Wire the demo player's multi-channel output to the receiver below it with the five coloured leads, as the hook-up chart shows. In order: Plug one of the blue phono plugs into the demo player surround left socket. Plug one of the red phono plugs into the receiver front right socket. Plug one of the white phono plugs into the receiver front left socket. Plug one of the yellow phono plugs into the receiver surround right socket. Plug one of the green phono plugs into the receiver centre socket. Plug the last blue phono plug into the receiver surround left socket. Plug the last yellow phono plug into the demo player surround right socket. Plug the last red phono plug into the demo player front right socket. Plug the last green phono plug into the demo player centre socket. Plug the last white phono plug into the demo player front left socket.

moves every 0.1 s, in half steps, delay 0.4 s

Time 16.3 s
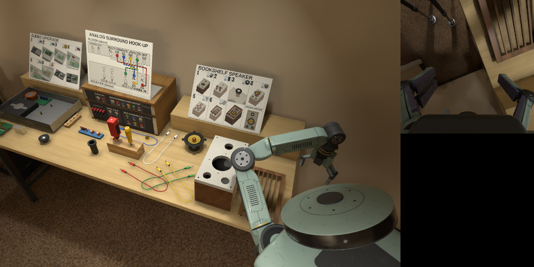C543 R629738438500600501430499572120e544704428

hold
R500496500
R500482500e500482500
R500466500e500464500
R500452500e500454500
R500446500e502452498
R500452500e502454498
R500458500e500458500
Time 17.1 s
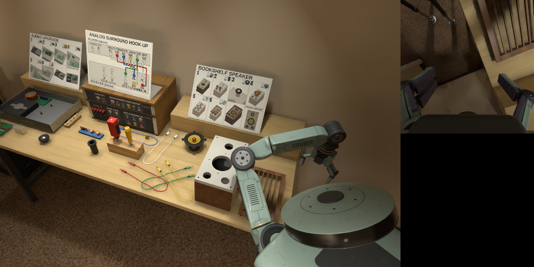C543 R629735438500600501430500572120e544703428

R500458500e500460500
R500460500e500460500
R500468500e498464502
R500480500e496472502
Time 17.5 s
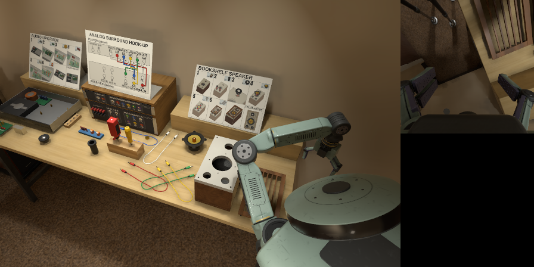C543 R629725438500600501430499572120e544693427

hold
hold
hold
hold
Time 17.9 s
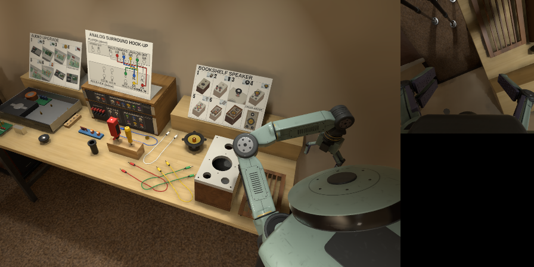C543 R629717438500600501430499572120e544685428

hold
hold
R502500500498498498500
R506502495498498496500
R511504493495496492500e492498497
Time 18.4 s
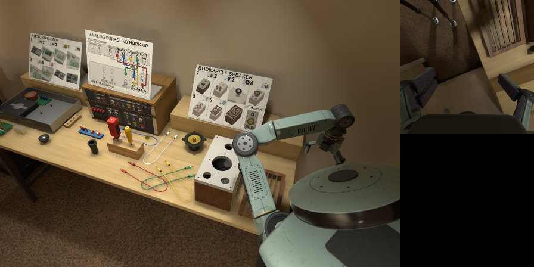C543 R629717438500600501430499572120e544683428

R515504488493494489500e489496495
R521502486488490485500e485500496
R524502483486488481500e483502496
R530500481483486478500e479500494
R534496478481482474500e477500492
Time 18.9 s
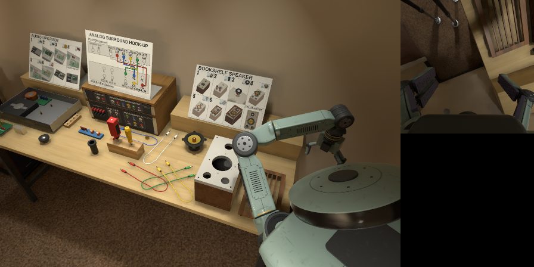C543 R631717437503600499429503571120e543683428

R538492478479480472500e475502491
R540488477475476471500e473502491
R544480479470472467500e471502489
R546470481468468465500e466502488
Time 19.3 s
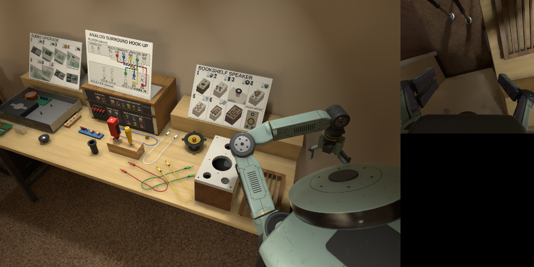C543 R636718434516598490425519563120e540683426

R547462487464464464500e466502486
R548452495462462462500e464502484
R547442507457456458500e462504482
R543432521453452457500e460504480
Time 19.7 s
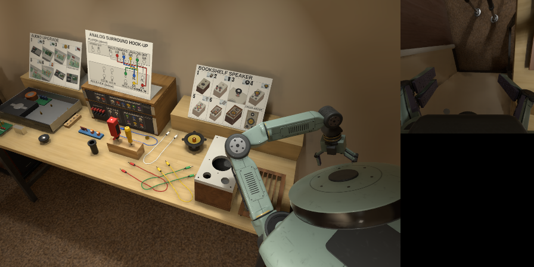C543 R644715429539590479422545544120e535683424

R534424536449448457500e459504478
R526418549445446456500e459504476
R523410546432448453500e464512484
R527406525419460455500e478522498
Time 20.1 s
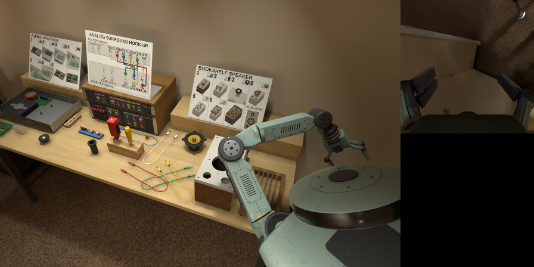C543 R655706428568568472431572507120e528683421

R527410507409472458500e491532511
R525418505401476461500e496540519
R518432514396478467500e498542522
R511452527394482471500e500542522
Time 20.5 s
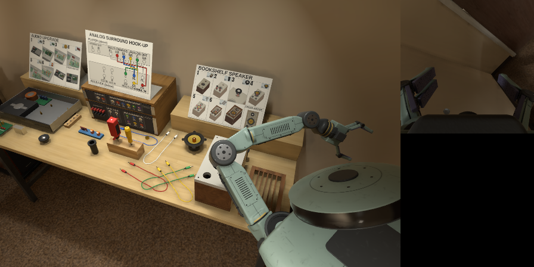C543 R661689437593532483463581454120e520683416

R506478538393482478500
R503506542392482486500
R502528538392484492500
R506552532391486496500e506546521
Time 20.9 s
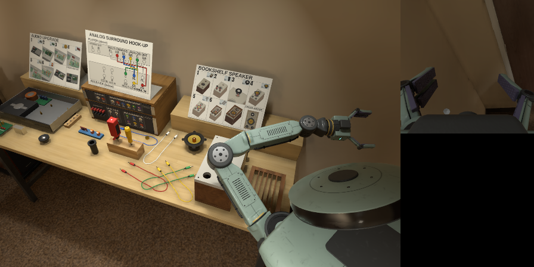C543 R666672439600496493495535407120e519690419

R509572523392488502500e513552525
R515592512390492508500e524564532
R523608491391496514500e532572535
R525620469392500520500e544578535
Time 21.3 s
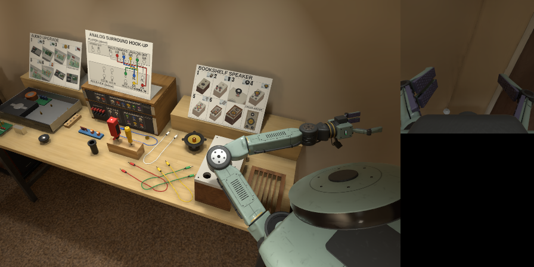C543 R666671448598486515507458410120e519698423

R513612454405498529500e541562528
R492586463431490534500e530530517
R468552487462478536500e515494506
R454530507478470535500e506476501
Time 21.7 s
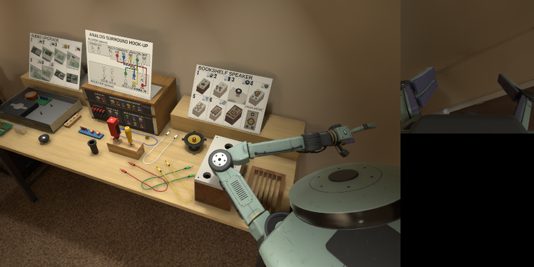C543 R669690450597506525514406468120e523711429

R447520514485466532500e506470499
R443512516489464527500e506474499
R441508517491464525500e504476500
R443504516492466521500e508476499
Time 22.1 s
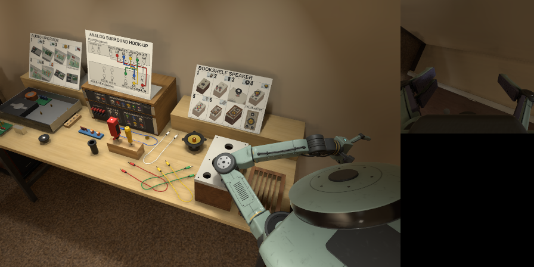C543 R668708443590538521534408521120e529719433

R443500514494466519500e506478499
R445496512496468517500e506480499
R449492512498470514500e504480500
R453492509499472512500e504482500
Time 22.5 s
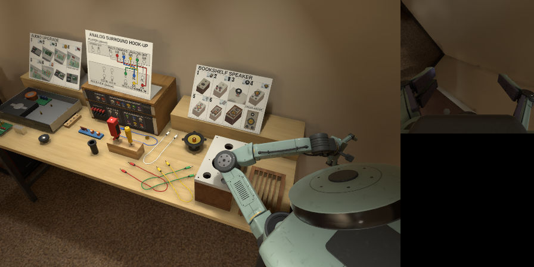C543 R657712446573557536543419540120e530715433

R457492509501474510500e504484500
R462490506501478506500e502486498
R468492506501480506500e504488500
R474494505500484504500e504492500
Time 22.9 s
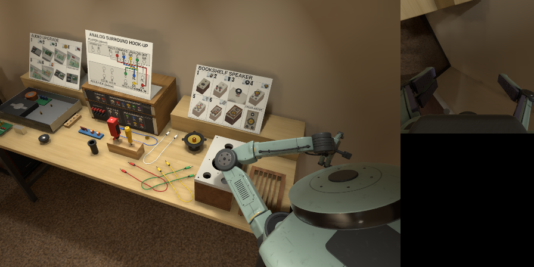C543 R645712448557567548542427554120e531711433

R482494502500490504500e504492500
R488496501500494502500e502492498
R494498501500496502500e500496500
hold
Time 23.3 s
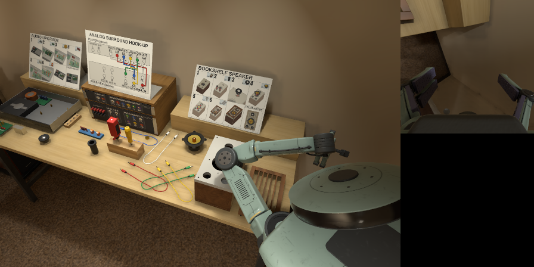C543 R636710449544570556536429560120e531709432

hold
hold
B502502500
B506505500
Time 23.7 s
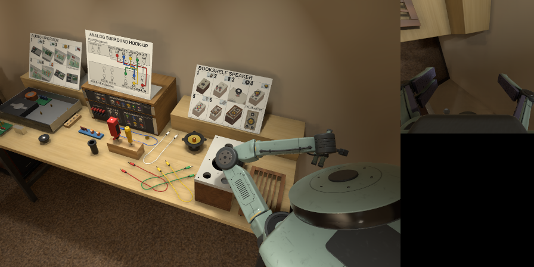C543 R634709449540571559534429562120e531708432

B511509500
B516513500
B521516500
B524519500
B528523500
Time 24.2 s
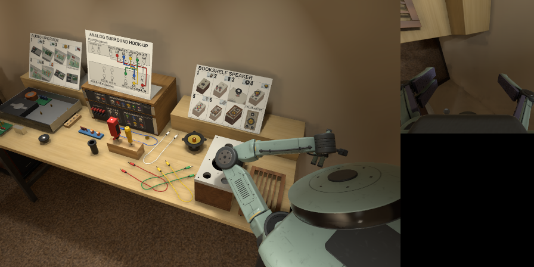C543 R633709449540571559534429562120e530708433

B533527500
B536529501
B539532501
B543534500
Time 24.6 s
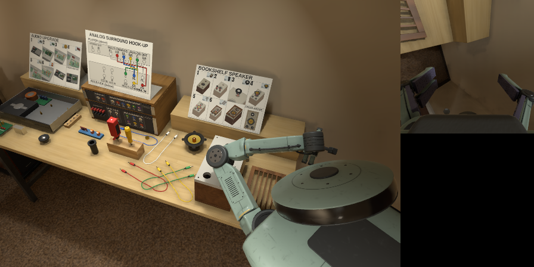C543 R622709452540571559534429562120e520708435

B546536500
B549539500
B550541500
B553543500
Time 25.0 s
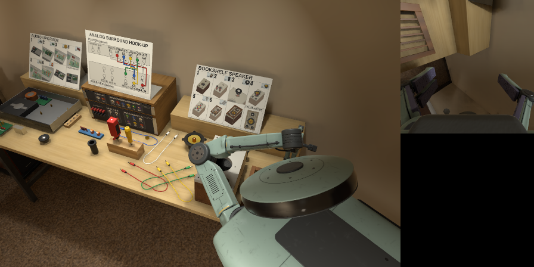C543 R603709456539571559534429562120e501708439

B555544501
B556545501
B557546500
B556546500
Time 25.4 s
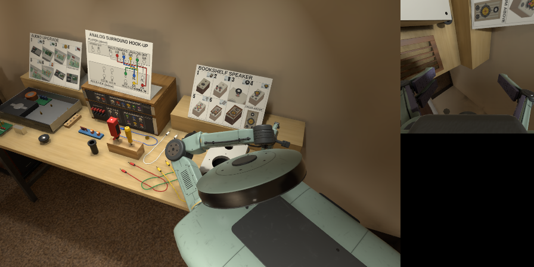C543 R578709461540571559534429562120e476708444

B557546500
B556545501
B556545501
B555545500
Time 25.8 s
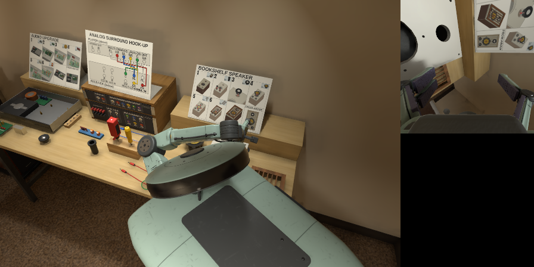C543 R548709467540571559533429562120e446708450

B553543500
B552542500
B550540500
B548538500
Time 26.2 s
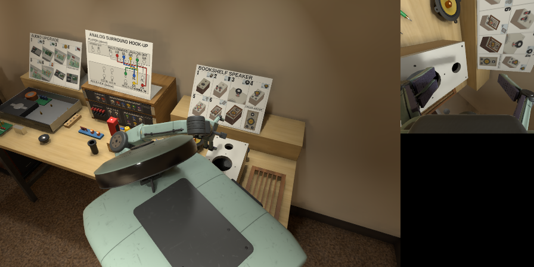C543 R517709474539571559534429562120e415708456

B546537501
B543535501
B538531500
B536529500
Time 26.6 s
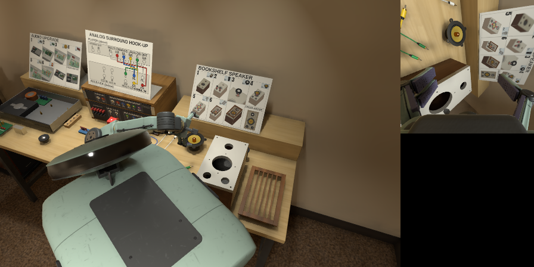C543 R489709479540571559533429562120e388708462

B532525500
B528522500
B523518500
B519516500
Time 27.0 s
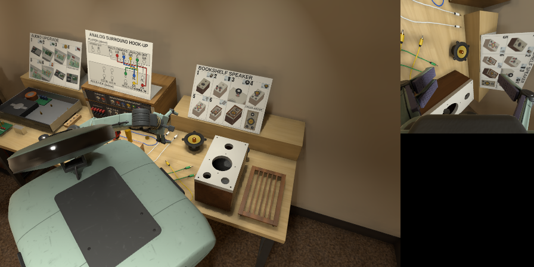C543 R466709484539571559533429562120e364708467

B514512500
B510508500
B505504500
hold
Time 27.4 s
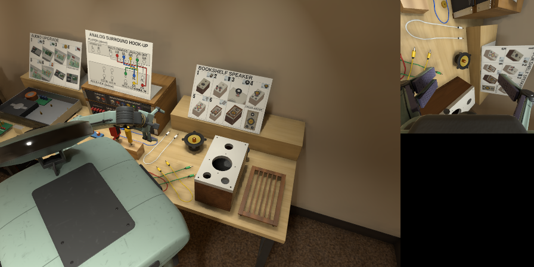C543 R451709487539571559533429562120e349708470

hold
hold
hold
hold
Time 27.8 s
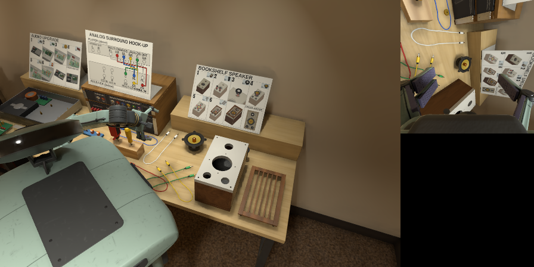C543 R445709489539571559533429562120e343708471

R494516505493494513477
R489536511487488530500e517446494
R482560520479482549500e533418490
R475576525475476561500e562424497
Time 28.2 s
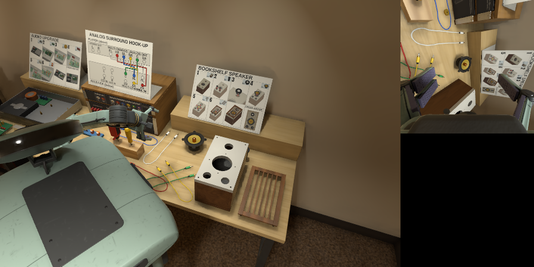C543 R446709488539571559533429562120e344708471

R473584525473472569500e589436504
R469588528474470573500e605438500
R463592530478470575500e609466506
R459596531481474568500e603490507
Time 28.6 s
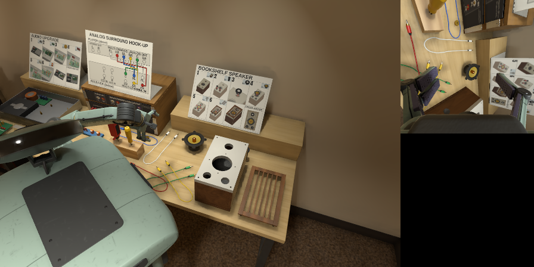C543 R443717491520582554541443571110e347699470

R455600529486480554500e575506508
R454588525494486535500e537520510
R460572519498494518500e507526511
R469556513e491522509
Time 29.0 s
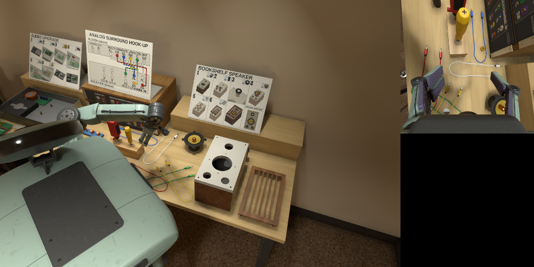C543 R437735497465587536544481588097e367688471

R485528506500500500500
R494510501
hold
hold
